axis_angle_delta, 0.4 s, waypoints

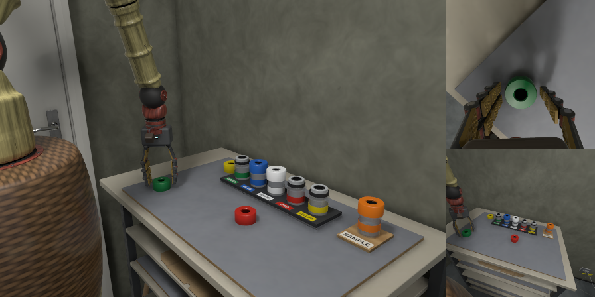R 510 260 894, 0 0 -100, 76 -65 0, 73. Base. Camera -14 -751 1360, 58 75 -31, 78 -62 -3

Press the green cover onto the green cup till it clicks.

position: 0.0 0.0 -0.2; rotation: -0.32 -0.49 -0.81 0.7; gripper: 4.9
base: 0.1 0.1 0.0
